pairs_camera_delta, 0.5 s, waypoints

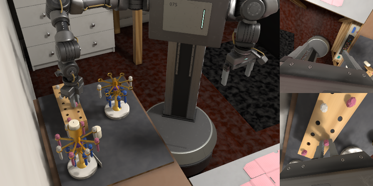R -297 45 1462, 0 74 67, 43 -61 67, 17. L 383 -62 1266, 0 74 67, -88 32 -34, 110. Base. Camera 1116, 0 -74 -67

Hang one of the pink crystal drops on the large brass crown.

R: position x=+1 y=-75 z=-68 grip=-8 | L: position x=+0 y=-3 z=-3 | base forward=+0 left=+0 turn_left=+0.0
